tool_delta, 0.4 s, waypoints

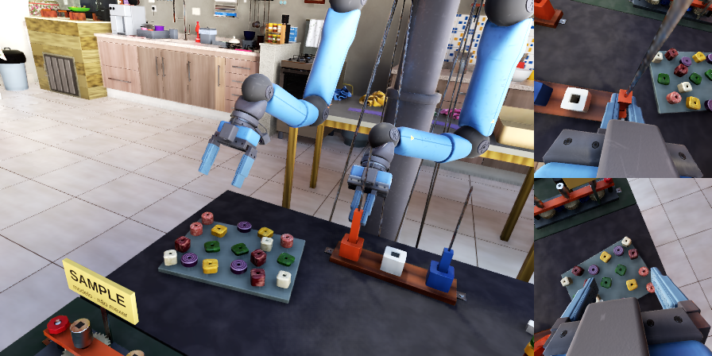R -87 347 726, -33 82 -47, -81 0 58, 94. L 243 423 690, -32 71 -63, -89 0 46, 17. Base. Camera 536, 3 43 90, 100 -6 0

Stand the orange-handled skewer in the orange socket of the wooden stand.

R500500500500499500500 L479500521500499499483 B499500500
